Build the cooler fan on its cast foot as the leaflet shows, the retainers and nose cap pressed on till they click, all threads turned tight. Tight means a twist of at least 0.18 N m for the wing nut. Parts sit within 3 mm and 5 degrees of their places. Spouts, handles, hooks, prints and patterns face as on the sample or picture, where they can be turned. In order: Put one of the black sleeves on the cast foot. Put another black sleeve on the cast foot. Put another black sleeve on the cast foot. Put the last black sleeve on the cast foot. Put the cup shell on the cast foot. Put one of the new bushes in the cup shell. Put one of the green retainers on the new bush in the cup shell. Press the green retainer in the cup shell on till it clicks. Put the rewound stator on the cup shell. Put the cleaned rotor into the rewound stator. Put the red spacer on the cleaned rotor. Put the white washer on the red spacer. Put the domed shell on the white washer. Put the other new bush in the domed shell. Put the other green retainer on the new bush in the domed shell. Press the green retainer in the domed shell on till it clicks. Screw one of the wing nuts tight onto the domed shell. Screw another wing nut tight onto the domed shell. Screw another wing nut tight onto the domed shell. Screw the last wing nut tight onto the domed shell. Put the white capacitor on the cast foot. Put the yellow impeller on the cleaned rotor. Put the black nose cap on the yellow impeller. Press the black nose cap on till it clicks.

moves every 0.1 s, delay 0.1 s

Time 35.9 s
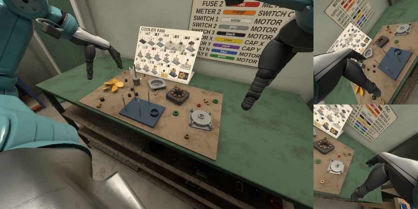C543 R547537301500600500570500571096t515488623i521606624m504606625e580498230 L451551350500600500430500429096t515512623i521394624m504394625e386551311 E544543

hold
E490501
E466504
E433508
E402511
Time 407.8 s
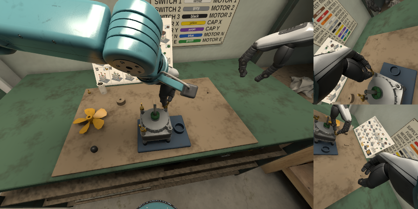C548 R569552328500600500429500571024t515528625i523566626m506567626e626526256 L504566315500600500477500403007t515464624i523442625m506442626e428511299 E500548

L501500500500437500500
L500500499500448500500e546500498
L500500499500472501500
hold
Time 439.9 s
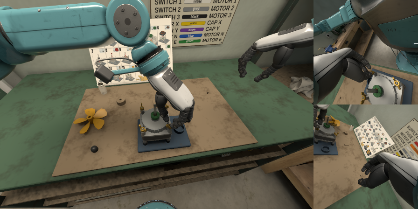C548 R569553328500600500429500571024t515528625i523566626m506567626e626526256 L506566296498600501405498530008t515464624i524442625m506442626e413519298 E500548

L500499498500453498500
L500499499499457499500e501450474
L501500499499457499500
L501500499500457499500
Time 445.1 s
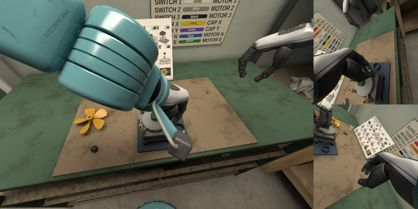C548 R569553328500600500429500571024t515528625i523566626m506567626e626526256 L506566296499600500451500413007t515464624i524442625m507442625e427488282 E500548

L502500499500452500500
L501500499500474500500
hold
L499500500
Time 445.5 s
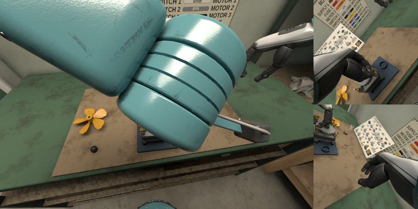C548 R569553328500600500429500571024t515528625i523566626m506567626e626526256 L506566296500600500493500400007t515464624i524442625m507442625e438488284 E500548

hold
hold
hold
L500509500500499500500
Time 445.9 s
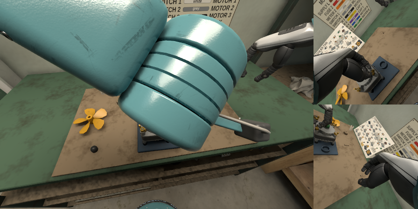C548 R569553328500600500429500571024t515528625i523566626m506567626e626526256 L506566296500600500493500400007t515464624i524442625m507442625e438488284 E500548

L500517500500502500500
L500514500500524500500
L499505500500547500500
L498501500500557500500e442525514
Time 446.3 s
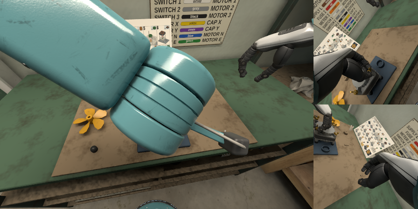C548 R569553328500600500429500571024t515528625i523566626m506567626e625526256 L506571296500600500462500407008t515464624i524441626m507442625e430494288 E500548

L498501500500556500500e449523507
L500500500500551500500
L500500500500546500500i499503500
L500500500500543499500
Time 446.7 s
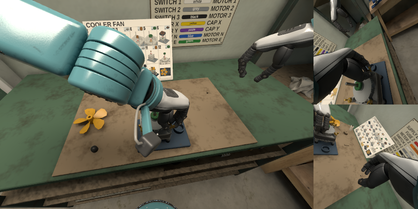C548 R569553328500600500429500571024t515528625i523566626m506567626e626526256 L506571296499600500410499457009t515465624i524440626m507442626e414503291 E500548

L500500500500544499500i499504499e485551520
L500501501500545500500e495566525
L499501501500547501500e508563523
L499501501500552501500
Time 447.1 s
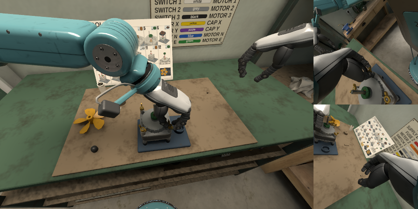C548 R569553328500600500429500571024t515528625i523566626m506567626e626526256 L506571296500600500402500518009t515465624i524441626m507442626e411526300 E500548

L500501500500558500500
L500501500500561499500i500504499e546520513
L500501501501563499500
L500500501501563500500t499498500i500504498
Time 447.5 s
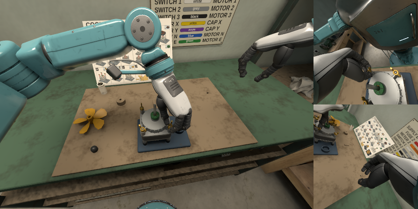C548 R569553328500600500429500571024t515528625i523566626m506567626e626526256 L506570296501600500449500586008t515465624i524442626m507442626e429536305 E500548

L500500500501563501500e558493499
L500501500501563500500e554478494
L500499500501558500500e544477491
L500493501501518501500
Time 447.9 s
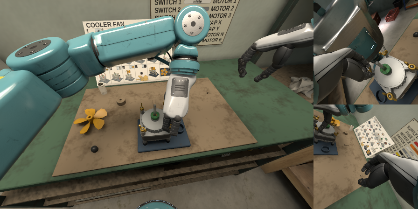C548 R569553328500600500429500571024t515528625i523566626m506567626e626526257 L506571296501600499533501594009t515466625i524443625m507442626e450532304 E500548

L500486501501472501500e481488502
L498487502501445501500t500498500i499502500e455489504
L498494501501438500500t501500500i500499501e444492502
L499498500501436500500i500498501e439491497
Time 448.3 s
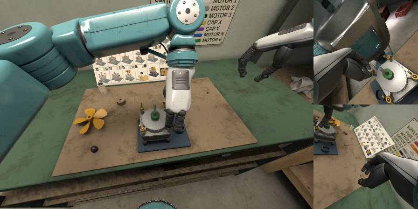C548 R569553328500600500429500571024t515528625i523566626m506567626e626526256 L506566296500600500477500597005t515463625i523445625m507442626e437528304 E500548

L499500500500436500500i500498501
L499500500500436500500t500501500e445478485
L500500500500437499500i500499500e454463478
L500499500500442499500
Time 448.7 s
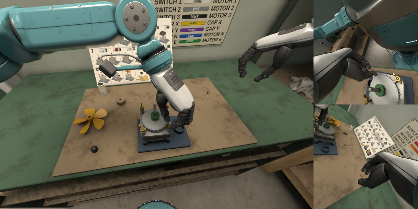C548 R569553328500600500429500571024t515528625i523566626m506567626e626526256 L506566296498600501409498542007t515464625i524443625m507442626e416519299 E500548

L499499499500448499500
L499500499500453499500
L500500499500457499500e510442465
L500499499500459499500
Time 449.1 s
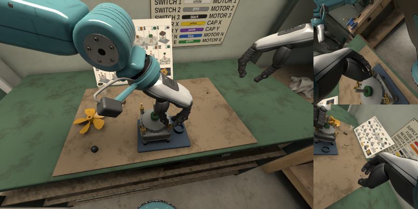C548 R569553328500600500429500571024t515528625i523566626m506567626e626526256 L506567296499600500403499475008t515464625i524442625m507442626e413497287 E500548

L500499499500458500500e526459471
L500500499500456500500e524482490
L501500500500453499500e526497504
L501500501500448499500e533505512
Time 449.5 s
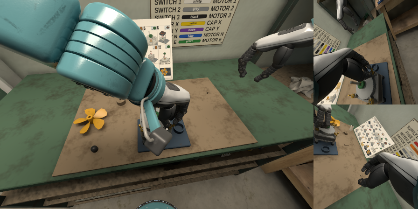C548 R569553328500600500429500571024t515528625i523566626m506567626e626526256 L506566296499600500436499423008t515464625i524442625m507442626e424487281 E500548

L501500501500442499500e544509515
L501500500500452500500e541508511
L501500499501475500500
hold
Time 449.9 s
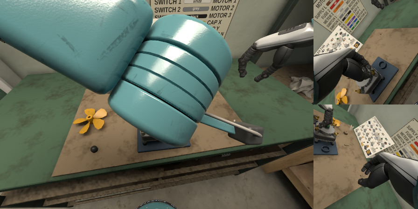C548 R569553328500600500429500571024t515528625i523566626m506567626e625526256 L506566296500600500492500400008t515464625i524442625m507442626e438489285 E500548

L499500500500499500500
hold
L500501500
L500509500500499500500
L500516500500502500500
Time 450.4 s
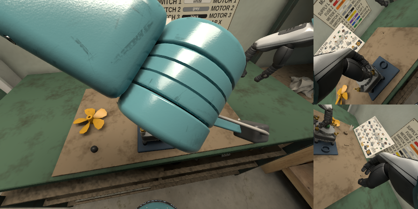C548 R569553328500600500429500571024t515528625i523566626m506567626e626526256 L506567296500600500493500400008t515464625i524442625m507442626e439490285 E500548

L501513500499524500500
L500505500499547500500e453519514
L498501500500557500500e442523512
L498501499500556500500e448523507
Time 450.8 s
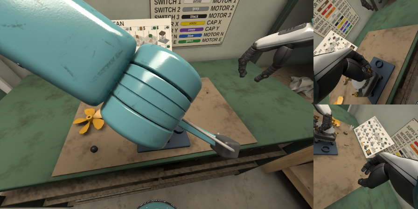C548 R569553328500600500429500571024t515528625i523566626m506567626e626526256 L506571296499600500453499412009t516465625i524441626m507442626e425496290 E500548

L500500500500551500500e460521504
L500500500500546499500i500503500
L500500500500543499500
L500500500500544500500t500499499i500504499e485551521
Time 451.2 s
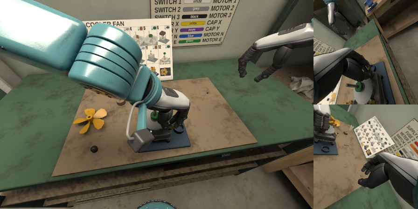C548 R569553328500600500429500571024t515528625i523566626m506567626e626526256 L506571296500600500407500464009t515465625i524440626m507442626e412506292 E500548

L500500501500545500500t500498499e495562524
L499501501500547500500
L499501500500552500500i499503499
L500500500501558500500
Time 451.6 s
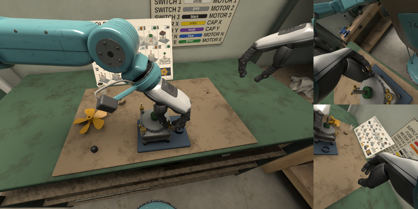C548 R569553328500600500429500571024t515528625i523566626m506567626e626526256 L506571296500600500404500527008t515465624i524441626m507442626e414528301 E500548

L500500500501561500500e547522514
L500500500500563500500
L500500500500563500500e557505505
L500501500501563500500i499504498e557497500
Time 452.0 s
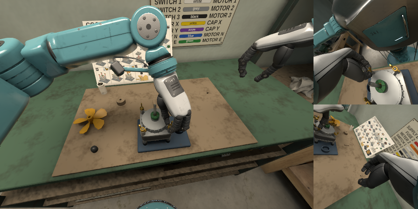C548 R569553328500600500429500571024t515528625i523566626m506567626e626526256 L506571296500600499459501591008t515465624i524442626m507442626e435536305 E500548

L500501500501563500500t500498500e554489495
L500499501501558501500e548485492
L500492501501519501500e515482495
L500485501502472501500t499497500e479484501
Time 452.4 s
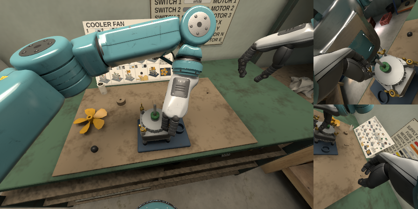C548 R569553328500600500429500571024t515528625i523566626m506567626e625526256 L506570296500600499538501593008t515465625i523443625m507442626e451531303 E500548

L498487501501445500500e453489504
L498494501501437500500t500501500i501499501e443493502
L499499501500436501500i501498502e440492497
L499500500500436500500i501498501
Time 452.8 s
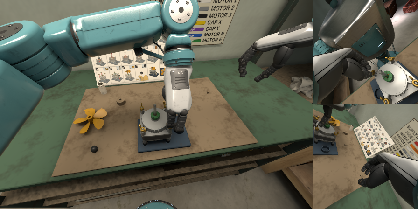C548 R569553328500600500429500571024t515528625i523566626m506567626e626526256 L506566296500600501466499594006t515463624i524444625m507442626e431527304 E500548

L499500500500436499500i500499500e445478485
L499500500500436499500
L500499500500442499500e468457475
L500499499500449499500
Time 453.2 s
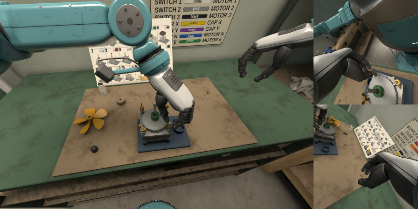C548 R569553328500600500429500571024t515528625i523566626m506567626e626526256 L506566296499600500405499532007t515464624i524443625m507442626e413514296 E500548

L500499499500453499500e497445469
L500500499500456499500
L500499499500458499500e522444463
L500500499500459499500e525458471
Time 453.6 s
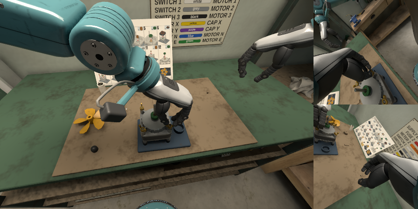C548 R569553328500600500429500571024t515528625i523566626m506567626e626526256 L506566296499600500405499468007t515464624i524442625m507442626e416492283 E500548

L500500499500456500500e524481489
L500500501500453500500e526497504
L501500501500448499500e533506513
L501499500500443499500e544509515
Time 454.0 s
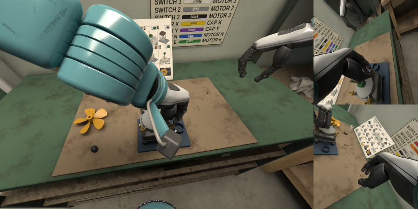C548 R569553328500600500429500571024t515528625i523566626m506567626e626526256 L506566296499600500443499418007t515464624i524442625m507442626e427488282 E500548

L501500499500452499500e541508511
L501500499500474500500
hold
hold
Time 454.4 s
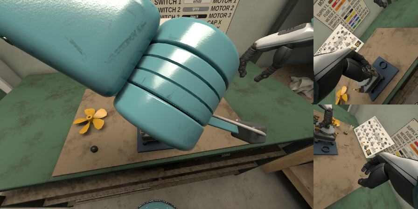C548 R569553328500600500429500571024t515528625i523566626m506567626e625526256 L506566296500600500493500400007t515464624i524442625m507442626e438490285 E500548

hold
L500509500500499500500
L500516500500503500500
L500514500500524500500
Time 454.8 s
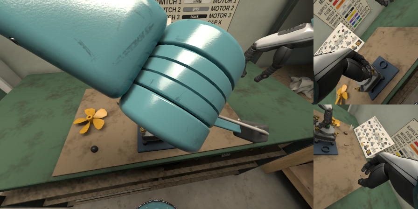C548 R569553328500600500429500571024t515528625i523566626m506567626e626526257 L506569296500600500494500400007t515464624i524442625m507442626e439491286 E500548

L500506500500547500500
L498501500500556500500e443524512
L498500500500556500500e449521505
L500500500500551500500
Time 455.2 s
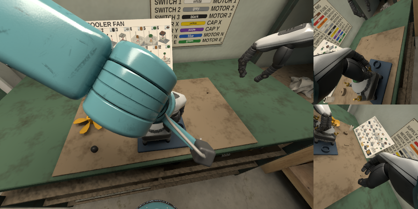C548 R569553328500600500429500571024t515528625i523566626m506567626e626526256 L506571296499600500436500423009t515465624i524440626m507442626e420499290 E500548

L500500500499546499500
L500500500499543499500i499503500
L500500501500544500500t500499500e487548519
L500500500501545500500i500504499e496558522
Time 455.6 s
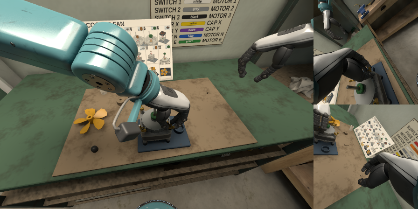C548 R569553328500600500429500571024t515528625i523566626m506567626e626526256 L506571296500600500402500478009t515465625i524440626m507442626e410513295 E500548

L499501501500547500500
L499501500501552500500
L500501500501558500500i499504499
L500501500500562500500e547522514
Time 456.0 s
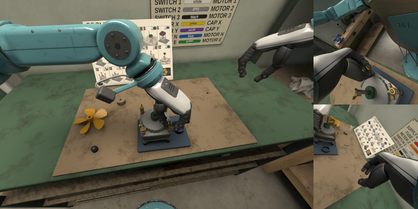C548 R569553328500600500429500571024t515528625i523566626m506567626e626526257 L506571296500600500411500546008t515465625i524441626m507442626e418532303 E500548

L500500500500563500500t500498500i499504499
L500500500501563500500t500498499
L500501501501563500500i499503498e559499501
L500501501501563500500e556490496
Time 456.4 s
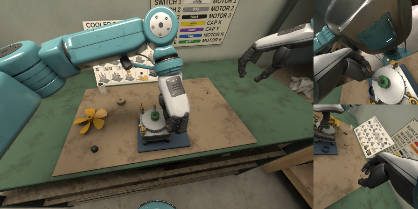C548 R569553328500600500429500571024t515528625i523566626m506567626e626526257 L506571296501600500480500598008t515465625i524442626m507442626e441536305 E500548

L500499500501557501500e547483492
L500492500501518501500e515481495
L500485501501472501500t499497499e480484501
L498487502501445500500t499498500i500502500e454489504
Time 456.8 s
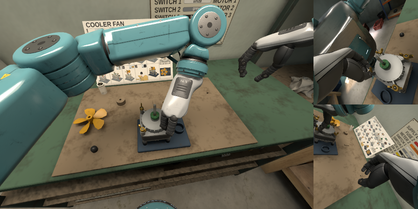C548 R568553328500600500429500571024t515528625i523566626m506567626e625526257 L506569296500600499528501596006t515464624i523444624m507442626e447529304 E500548

L498494501501438500500t500501501i501499501e444492502
L499498500501436500500i501498501e440490497
L499500500500436500500
L499500501500436500500e446478485
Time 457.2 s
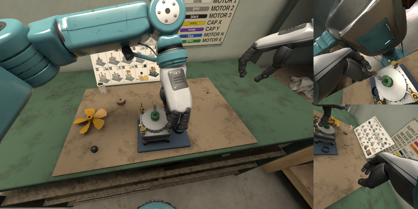C548 R569553328500600500429500571024t515528625i523566626m506567626e626526256 L506566296499600501445499584007t515464625i524443625m507442626e425525303 E500548

L499500500500437499500
L500499499500443499500e468457475
L500499499500450498500
L500499500500454499500
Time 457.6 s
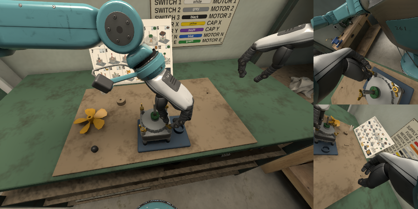C548 R569553328500600500429500571024t515528625i523566626m506567626e626526257 L506567296499600500401499515007t515464625i524443625m507442626e412509294 E500548

L500499499500457499500
L500500499500459499500e521444464
L500500499500459500500e526456470
L500500499500456500500e524479488
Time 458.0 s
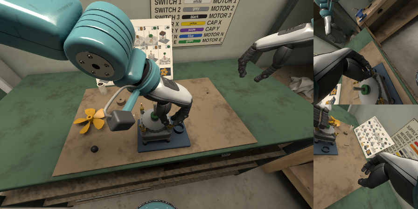C548 R569553328500600500429500571024t515528625i523566626m506567626e626526256 L506567296499600500410500456007t515464625i524443625m507442626e418488281 E500548

L500500500500453499500e525497503
L501500501500449499500e532505512
L501500500500443499500e545506512
L501500499500450499500e543508511
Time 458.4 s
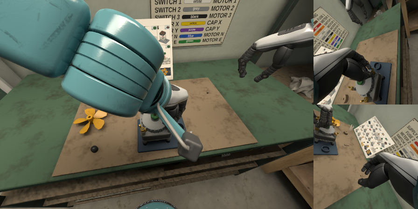C548 R569553328500600500429500571024t515528625i523566626m506567626e626526256 L506566296500600500459500409007t515464625i524443625m507442626e432488284 E500548

L501500499500472500500
hold
hold
hold
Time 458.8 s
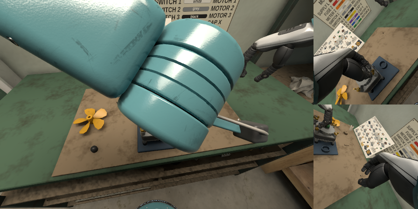C548 R569553328500600500429500571024t515528625i523566626m506567626e626526256 L506566296500600500493500400007t515464625i524443625m507442626e438490285 E500548

L500509500500499500500
L500516500500502500500
L500513500500524500500
L500505500500547500500
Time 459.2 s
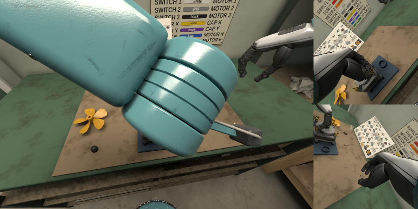C548 R569553328500600500429500571024t515528625i523566626m506567626e625526256 L506570296500600500489500401007t515464625i524443625m507442626e436492287 E500548

L498501500499556500500e442525513
L498501500500556500500e449523506
L500501500500552500500t500500499e460520503
L500500500500546499500i499502500
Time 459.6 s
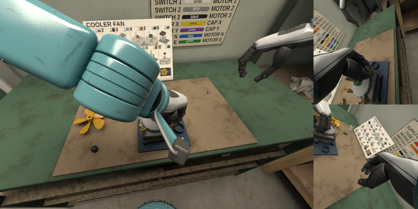C548 R569553328500600500429500571024t515528625i523566626m506567626e626526256 L506571296499600500423499437009t515465625i524441626m507442626e416502291 E500548

L500500500500543499500t499499499
L500500500500543500500e486550520
L500501501500545500500i499503499e495560523
L499501501500548500500i500503499
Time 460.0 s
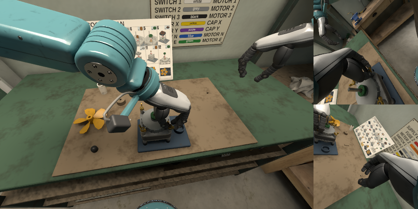C548 R569553328500600500429500571024t515528625i523566626m506567626e626526256 L506571296500600500400500493009t515465624i524441626m507442626e410519298 E500548

L499500500501553500500i500503499
L500501500501557501500i500504499
L500501500500561500500t501499500
L500500500500563500500e554513510
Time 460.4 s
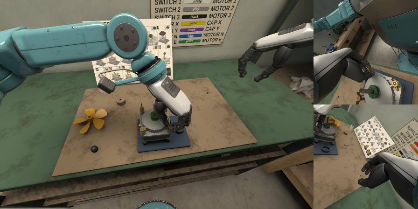C548 R569553328500600500429500571024t515528625i523566626m506567626e626526256 L506571296500600500423500564008t514465624i524441626m507442626e423534304 E500548

L500500500501563500500i499504498
L500500500501563500500t501498500e558497500
L500501500501563500500e556491496
L500499501501558501500e547485492
